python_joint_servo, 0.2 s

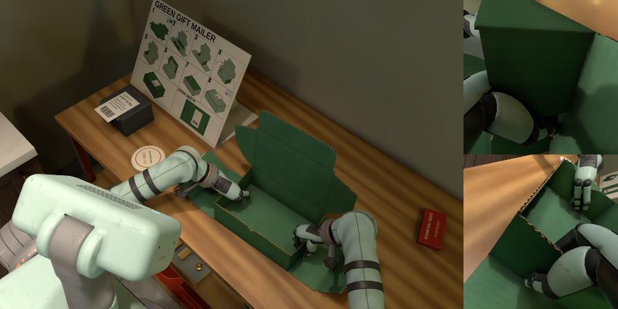R joints 57 30 -38 75 113 -95 -16, 512 -63 839, -17 1 -98, 6 100 0, 0, tips 13 32 104, 17 41 105, 4 42 106. L joints 29 32 -14 101 77 -73 -51, 550 165 836, 59 0 -81, -7 100 -5, 0, tips 10 -30 104, 17 -39 104, 2 -40 103. Torso joints 224. Base. Camera -9 -313 1865, 48 44 -76, 66 -75 -1
right.servo_j([1.002, 0.525, -0.669, 1.313, 1.977, -1.653, -0.275])
right.gripper.move(0.000)
right.move_thumb(0.013, 0.032, 0.104)
right.move_index(0.017, 0.041, 0.105)
right.move_middle(0.004, 0.042, 0.106)
left.servo_j([0.506, 0.550, -0.251, 1.770, 1.338, -1.265, -0.893])
left.gripper.move(0.000)
left.move_thumb(0.010, -0.030, 0.104)
left.move_index(0.017, -0.039, 0.104)
left.move_middle(0.002, -0.040, 0.103)
torso.move(0.224)
base.move(0.000, 0.000, 0.000)

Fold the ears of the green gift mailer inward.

right.servo_j([1.004, 0.528, -0.669, 1.317, 1.975, -1.654, -0.272])
right.move_thumb(0.013, 0.031, 0.104)
right.move_index(0.018, 0.041, 0.105)
right.move_middle(0.003, 0.042, 0.106)
left.servo_j([0.503, 0.541, -0.258, 1.756, 1.330, -1.259, -0.903])
left.move_thumb(0.017, -0.060, 0.090)
left.move_index(0.016, -0.022, 0.095)
left.move_middle(0.004, -0.033, 0.100)
torso.move(0.223)
